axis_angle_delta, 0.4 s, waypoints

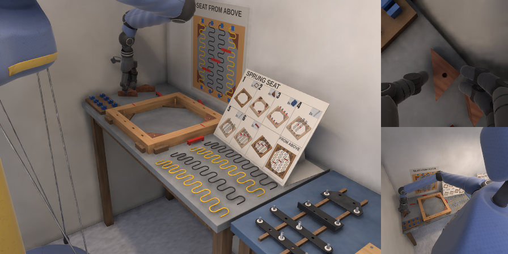R 760 108 48, 10 15 -98, 92 35 15, 53, tips 0 -39 177, 15 37 178, -15 37 179. Base. Camera -541 -1128 696, 75 49 -45, 55 -84 0

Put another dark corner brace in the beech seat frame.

position: -0.1 0.0 -1.8; rotation: 0.68 -0.74 0.00 0.5; gripper: 5.4; thumb: 0.0 0.0 0.0; index: 0.0 0.0 0.0; middle: 0.0 0.0 0.0
base: 0.0 0.0 0.0
